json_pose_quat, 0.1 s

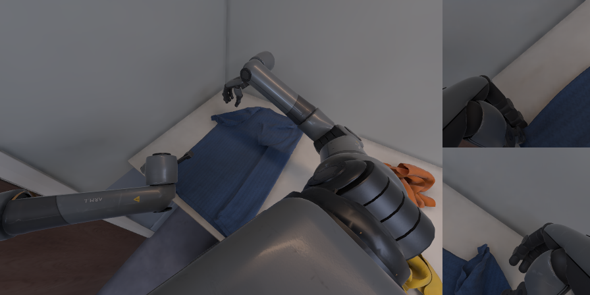R 613 -404 922, 1 0 -100, 96 29 1, 34, tips 16 21 123, 26 72 125, 6 72 124, -15 72 121. L 457 7 833, 0 0 -100, -94 -35 0, 0, tips 15 -40 123, 24 -51 125, 6 -51 124, -13 -48 121. Base. Head -31 52. Camera 115 -39 1349, 53 -32 -78, -52 -85 0
{"right": {"position": [0.613, -0.404, 0.922], "rotation": [0.003, 0.597, 0.802, 0.002], "gripper": 0.034, "thumb": [0.016, 0.021, 0.123], "index": [0.026, 0.072, 0.125], "middle": [0.006, 0.072, 0.124], "ring": [-0.015, 0.072, 0.121]}, "left": {"position": [0.457, 0.007, 0.833], "rotation": [0.001, -0.822, 0.569, -0.002], "gripper": 0.000, "thumb": [0.015, -0.040, 0.123], "index": [0.024, -0.051, 0.125], "middle": [0.006, -0.051, 0.124], "ring": [-0.013, -0.048, 0.121]}, "base": [0.000, 0.000, 0.000], "head": [-0.548, 0.901]}

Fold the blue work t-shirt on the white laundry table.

{"right": {"position": [0.610, -0.401, 0.917], "rotation": [0.003, 0.597, 0.802, 0.001], "gripper": 0.035, "index": [0.026, 0.073, 0.125], "middle": [0.006, 0.073, 0.124], "ring": [-0.015, 0.073, 0.121]}, "left": {"position": [0.457, 0.007, 0.834], "thumb": [0.022, -0.078, 0.102], "index": [0.022, -0.028, 0.113], "middle": [0.006, -0.040, 0.118], "ring": [-0.012, -0.048, 0.121]}}
